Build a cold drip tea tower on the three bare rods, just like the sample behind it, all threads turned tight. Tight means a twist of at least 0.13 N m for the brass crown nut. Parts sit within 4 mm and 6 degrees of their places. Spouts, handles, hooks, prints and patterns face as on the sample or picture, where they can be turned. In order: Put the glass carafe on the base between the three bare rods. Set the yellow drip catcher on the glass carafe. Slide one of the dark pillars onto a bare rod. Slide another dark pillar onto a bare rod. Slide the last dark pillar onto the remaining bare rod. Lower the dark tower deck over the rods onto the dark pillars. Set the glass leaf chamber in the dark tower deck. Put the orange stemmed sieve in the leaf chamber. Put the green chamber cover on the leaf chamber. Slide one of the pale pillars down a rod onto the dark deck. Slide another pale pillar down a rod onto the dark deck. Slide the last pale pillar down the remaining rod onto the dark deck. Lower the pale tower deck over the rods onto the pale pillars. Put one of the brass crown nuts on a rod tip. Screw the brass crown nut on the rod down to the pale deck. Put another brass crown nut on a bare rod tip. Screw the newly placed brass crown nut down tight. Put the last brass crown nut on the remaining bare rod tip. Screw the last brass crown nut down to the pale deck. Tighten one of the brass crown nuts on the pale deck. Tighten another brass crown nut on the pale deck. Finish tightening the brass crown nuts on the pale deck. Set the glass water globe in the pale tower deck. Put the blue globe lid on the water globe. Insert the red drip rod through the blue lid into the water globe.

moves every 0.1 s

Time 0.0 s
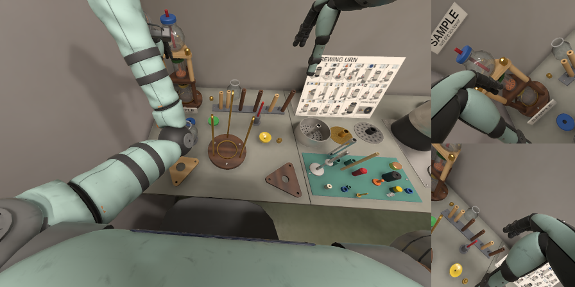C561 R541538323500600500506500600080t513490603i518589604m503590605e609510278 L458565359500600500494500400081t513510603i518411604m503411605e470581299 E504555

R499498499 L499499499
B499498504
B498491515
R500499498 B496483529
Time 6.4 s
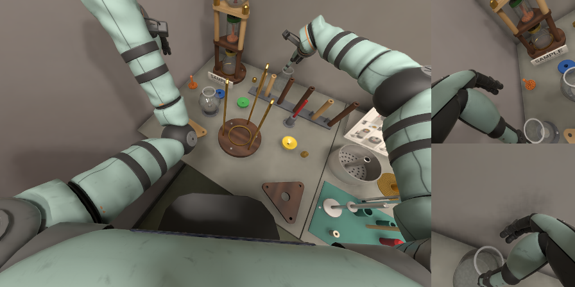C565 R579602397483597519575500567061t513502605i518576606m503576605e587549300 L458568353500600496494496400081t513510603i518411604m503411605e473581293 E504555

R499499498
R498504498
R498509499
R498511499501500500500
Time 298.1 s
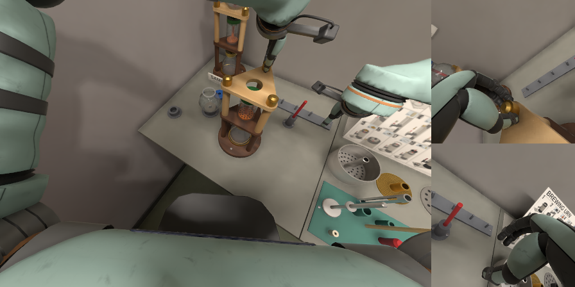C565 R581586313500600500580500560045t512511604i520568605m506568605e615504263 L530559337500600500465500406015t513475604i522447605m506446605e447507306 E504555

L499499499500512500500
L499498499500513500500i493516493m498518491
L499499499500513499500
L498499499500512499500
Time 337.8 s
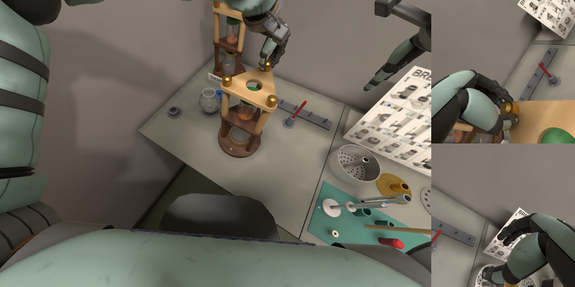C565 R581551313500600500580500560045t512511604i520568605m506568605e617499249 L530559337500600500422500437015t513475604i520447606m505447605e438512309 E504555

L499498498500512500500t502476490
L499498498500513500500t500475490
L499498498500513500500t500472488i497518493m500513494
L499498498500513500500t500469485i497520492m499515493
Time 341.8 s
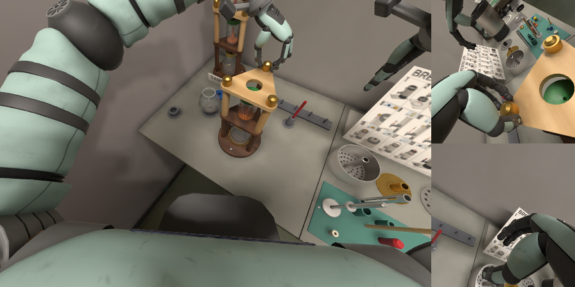C565 R581551314500600500580500560045t512511604i520568605m506568605e617499249 L530559337501600500405501531022t516478603i522444605m499443604e446531314 E504555

Lt498506501i498493501m503495501
Li498499501m504499501
Lt500499500i499501500m503500500
L499498499500497500500
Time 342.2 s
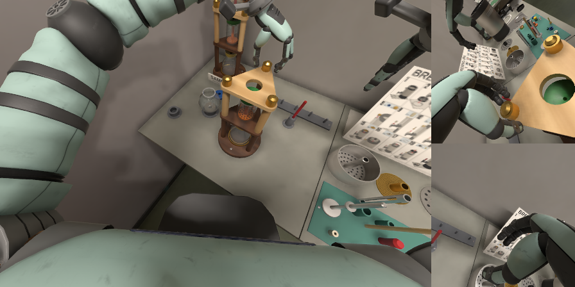C565 R581551313500600500580500560045t512511604i520568605m506568605e617499249 L530559337501600500405501531038t513486605i520435606m504436606e446531314 E504555

L499498499500481500500e487490500
L499498499500463500500m501500500
L498498498500456500500
L498498498501455500500
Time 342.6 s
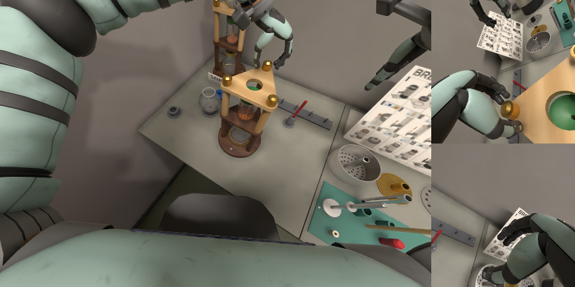C565 R581551313500600500580500560045t512511604i520568605m506568605e617499249 L530559337500600500401500485037t513486604i520436605m505436605e438523312 E504555

L499498498500455500500
L500497499500458499500
L500497500500474499500
L499498499
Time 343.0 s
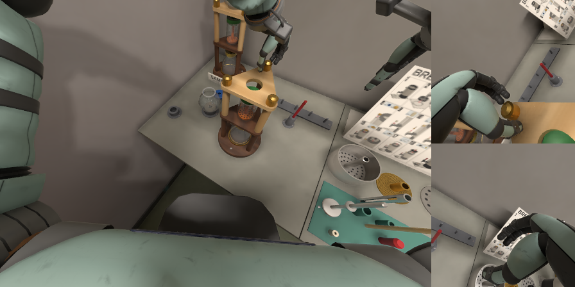C565 R581551313500600500580500560045t512511604i520568605m506568605e617499249 L530558337500600500425501434037t513486604i520436605m505436605e439509308 E504555

hold
hold
Lt500497500i500502500m500503500
Lt500495500i500504500m500505500
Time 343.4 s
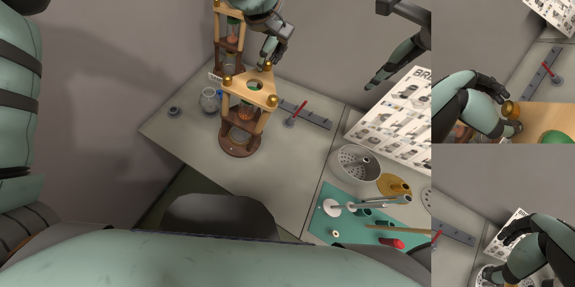C565 R581551313500600500580500560045t512511604i520568605m506568605e617499249 L530558337500600500425500434036t513485604i520436605m505437605e439509307 E504555

L499499498i500504500m500505500
Lt500496500i500504500m500505500
Lt500496500i500504500m500505500
Li500504500m500505500
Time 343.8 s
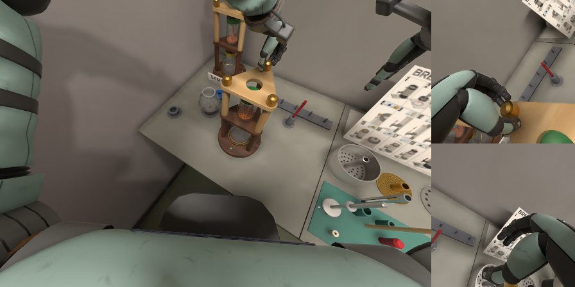C565 R581551313500600500580500560045t512511604i520568605m506568605e617499249 L530559337500600500425500434025t513480604i520441605m505443605e439509308 E504555

Lt500496500i500504500m500505500
Lt500496500i500504500m500501500
Lt500496500i500504500
Lt499500500i500499500m500502499
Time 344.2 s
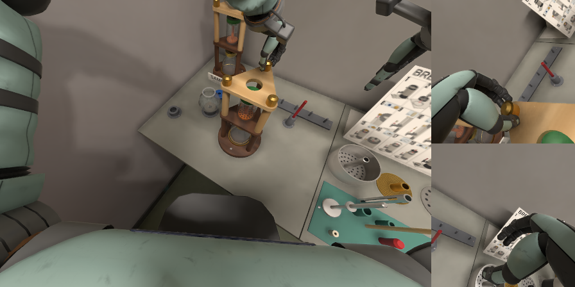C565 R581551313500600500580500560045t512511604i520568605m506568605e617499249 L530559337500600500425500434020t513477605i520444605m505445606e439509308 E504555

Lt501487496i499506498m499509497
L499499499t503475490i498512496m499515494
Lt504470487i498515495m499516493
L499499499500505500500i498514495
L499499499500510500500t504469485i498516494m500517492
L498499499500512500500t504468484
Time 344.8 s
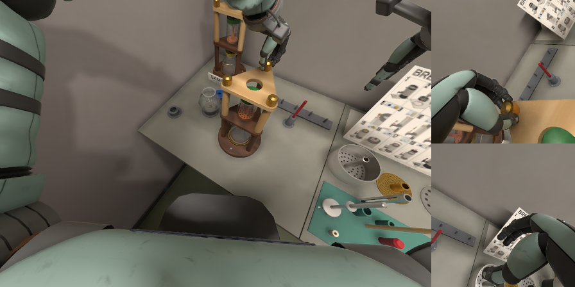C565 R581551313500600500580500560045t512511604i520568605m506568605e617499249 L530559337500600500420500439015t514475604i520446605m505447605e438511309 E504555

L499499498500512500500t503467483i497517493m499518491
L500499497500513500500
L500499496500513500500
L499499498500513500500
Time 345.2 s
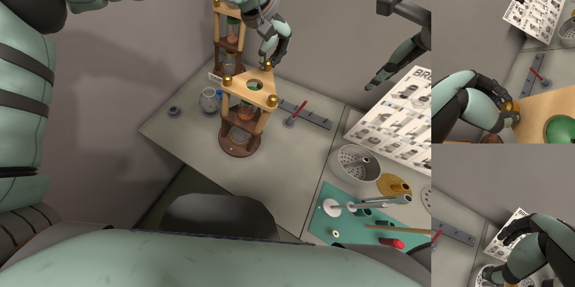C565 R581551313500600500580500560045t512511604i520568605m506568605e617499249 L530559337500600500411500454014t517474604i520446605m504448605e437515310 E504555

L499499498499512500500t499468483
L499499498500507500500
hold
Lt496468484i498519493
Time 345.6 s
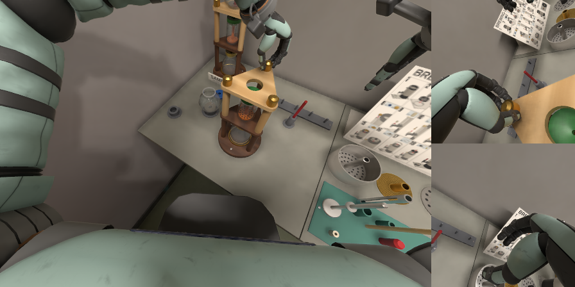C565 R581551313500600500580500560045t512511604i520568605m506568605e617499248 L530559337500600500406500466014t518474604i519445605m503449605e436518311 E504555

hold
L499499498499502500500t496466482i498520492
L499499498499507500500t496465480i497521491m501517490
L499499497500512500500
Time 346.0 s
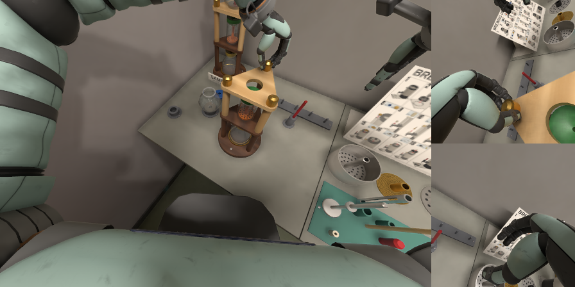C565 R581551313500600500580500560045t512511604i520568605m506568605e617499248 L530559337500600500404500472014t520474604i518445605m505449605e436520311 E504555

L500499496500515500500t495465480
L500499494500516500500t492464480m499517491
L500498493500517500500t489464480i500522491m498515492
L499498494499515501500
